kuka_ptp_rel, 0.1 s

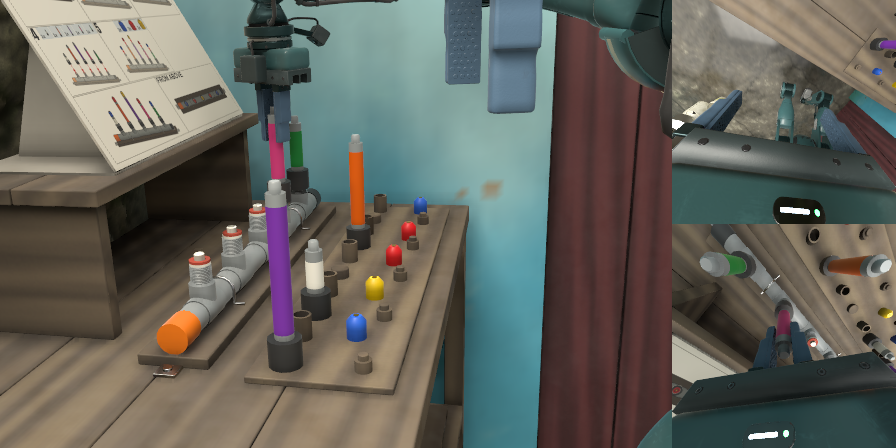R joints 109 57 -112 68 -78 89 -39, 526 -452 176, 0 0 -100, -74 68 0, 19. L joints 128 54 -98 112 -60 102 -120, 367 225 321, 0 0 -100, 0 -100 0, 110. Torso joints 358. Base. Camera 453 629 365, -1 -96 -29, -100 2 -4

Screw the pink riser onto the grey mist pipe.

R: PTP_REL {A1 -0.02, A2 -0.03, A3 0.01, A4 -0.03, A5 0.02, A6 0.02, A7 11.34}
R: GRIP(0.0)
